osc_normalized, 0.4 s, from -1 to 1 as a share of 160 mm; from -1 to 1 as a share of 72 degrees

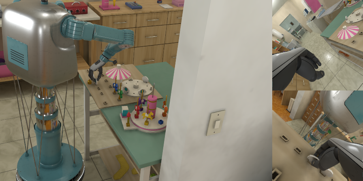R 316 -129 49, 1 0 -100, -87 49 -1, 9, tips 15 34 124, 21 59 125, 4 57 125. L 527 271 219, 4 0 -100, -81 58 -3, 18, tips 15 -30 124, 21 -63 125, 4 -63 125. Base. Camera -1093 -1451 1084, 71 50 -50, 61 -79 7

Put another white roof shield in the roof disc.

[0.000, 0.000, 0.000, 0.000, 0.000, 0.000, 0.98, 0.001, 0.007, 0.001, 0.000, -0.032, 0.001, -0.006, -0.009, 0.002, 0.000, 0.000, 0.000, 0.000, 0.000, 0.000, 0.62, 0.000, 0.000, 0.000, 0.000, 0.000, 0.000, 0.000, 0.000, 0.000, 0.000, 0.000, 0.000]
